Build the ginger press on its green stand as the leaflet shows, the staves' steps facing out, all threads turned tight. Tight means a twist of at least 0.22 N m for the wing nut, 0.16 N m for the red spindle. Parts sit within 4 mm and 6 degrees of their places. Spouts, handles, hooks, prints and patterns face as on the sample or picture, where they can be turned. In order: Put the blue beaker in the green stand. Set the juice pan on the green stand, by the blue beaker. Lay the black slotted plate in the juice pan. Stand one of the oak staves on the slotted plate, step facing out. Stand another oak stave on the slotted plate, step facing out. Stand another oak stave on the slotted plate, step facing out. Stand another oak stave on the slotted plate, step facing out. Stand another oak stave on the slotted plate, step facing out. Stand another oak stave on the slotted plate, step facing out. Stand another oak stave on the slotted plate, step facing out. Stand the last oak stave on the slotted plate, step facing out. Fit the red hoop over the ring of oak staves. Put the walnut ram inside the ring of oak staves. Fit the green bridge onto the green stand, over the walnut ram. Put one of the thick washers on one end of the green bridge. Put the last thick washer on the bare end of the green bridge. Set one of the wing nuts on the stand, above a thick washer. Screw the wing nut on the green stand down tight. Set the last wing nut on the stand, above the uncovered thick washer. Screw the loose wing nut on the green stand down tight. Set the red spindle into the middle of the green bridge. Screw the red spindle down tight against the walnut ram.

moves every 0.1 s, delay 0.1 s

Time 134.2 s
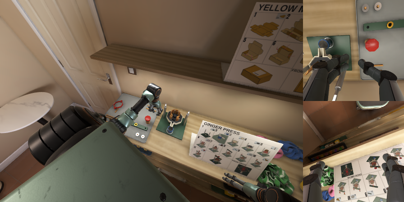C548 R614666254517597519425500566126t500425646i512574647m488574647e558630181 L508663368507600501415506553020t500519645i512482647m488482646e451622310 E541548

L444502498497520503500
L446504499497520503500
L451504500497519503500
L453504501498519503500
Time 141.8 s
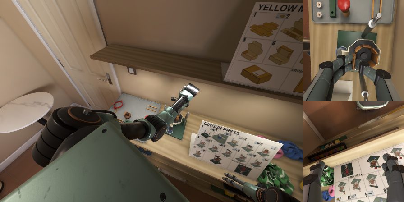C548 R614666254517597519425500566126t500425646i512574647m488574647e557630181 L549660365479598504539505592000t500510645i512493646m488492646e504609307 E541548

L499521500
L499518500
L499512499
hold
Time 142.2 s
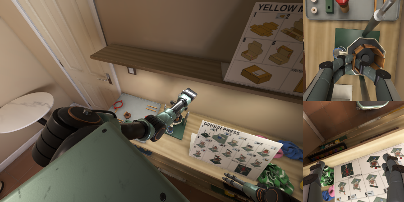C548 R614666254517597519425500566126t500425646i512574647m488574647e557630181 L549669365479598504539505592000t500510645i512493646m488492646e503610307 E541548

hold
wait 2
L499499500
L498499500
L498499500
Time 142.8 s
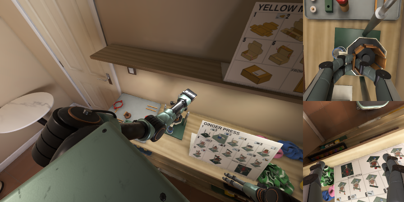C548 R614666254517597519425500566126t500425646i512574647m488574647e557630181 L549670365480598504539504592000t500510645i512493646m488492646e503610307 E541548

hold
Lt500481490i500517492m500517492
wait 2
L499501500499501500500
L499504500498501500500
L499505500
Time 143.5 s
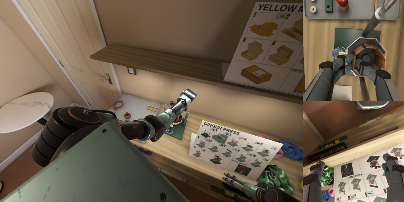C548 R614666254517597519425500566126t500425646i512574647m488574647e557630182 L548670365479598503539505592000t500510645i512493646m488492646e503610307 E541548

L499505499
L499505499
L499506499
L498505499
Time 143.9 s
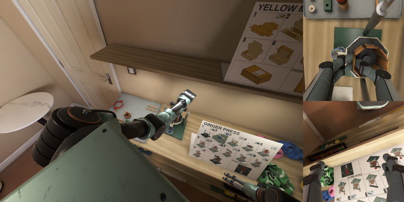C548 R614666254517597519425500566126t500425646i512574647m488574647e557630181 L549673365479598502539506592000t500510645i512493646m488492646e504609308 E541548

L498505499
L499504499
hold
hold
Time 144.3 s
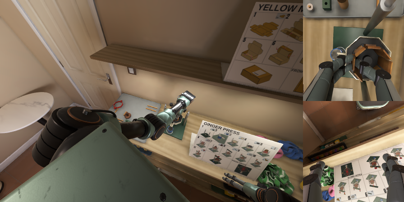C548 R614666254517597519425500566126t500425646i512574647m488574647e557630181 L548675365479598502539506592000t500510645i512493646m488492646e504609308 E541548

Lt500482491i500516492m500516492
Lt500491497i500508497m500508497
Lt500501500i500500501m500500501
Lt500502500i500498500m500498500
Lt500503500i500497500m500497500
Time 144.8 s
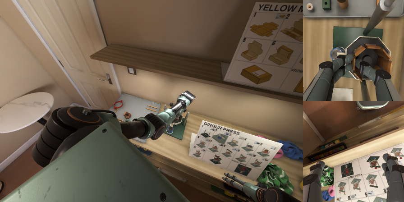C548 R614666254517597519425500566126t500425646i512574647m488574647e557630182 L549675365479598502539506592002t500511646i512492647m488492647e504609309 E541548

Lt500503499i500496499m500496499
Lt500504500i500494500m500495500
Lt500502500i500495500
hold
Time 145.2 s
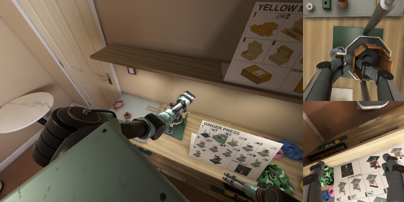C548 R614666254517597519425500566126t500425646i512574647m488574647e557630181 L549675365479598502539506592009t500514645i512488647m488488646e504609308 E541548

L498494499t500501500
L499488500m500499500
L499483500t500504500i500497500m500496500
L499481499t500503500
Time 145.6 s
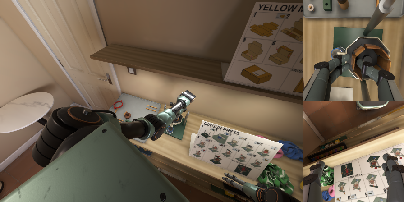C548 R614666254517597519425500566126t500425646i512574647m488574647e557630181 L548673365479598502539506592014t500516645i512485647m488486647e503609308 E541548

L495482496499499499500
L490482493499499498500
L480487491498497495500
L470495488497495492500
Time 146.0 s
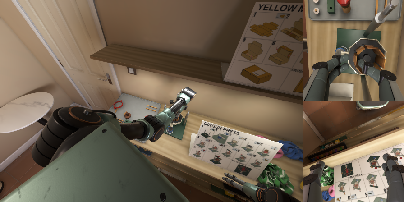C548 R614666254517597519425500566126t500425646i512574647m488574647e557630181 L547666364481598501539506592020t500519645i512482647m488482647e501611306 E541548

L463506487495494488500
L460516486495494486500
L462520489495494486500
L466518493496494488500
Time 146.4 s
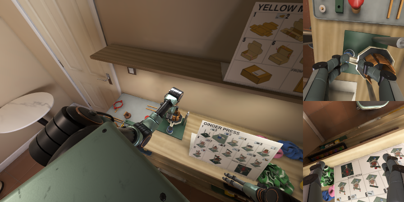C548 R614666254517597519425500566126t500425646i512574647m488574647e557630182 L534668359497600495532506594020t500519645i512482647m488482647e484622302 E541548

L474513497497496491500
L481509499498497494500
L489504499499498496500
hold
